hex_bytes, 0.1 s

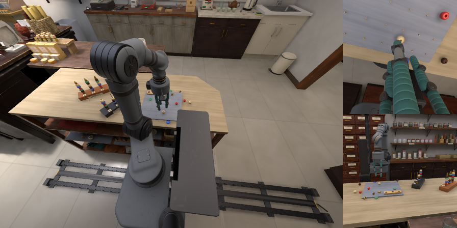R -59 560 475, 0 100 1, 58 -1 81, 42. Camera 661, 0 81 59, 100 0 0

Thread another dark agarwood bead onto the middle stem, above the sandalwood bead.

6F187D84C7FC80184AAC7
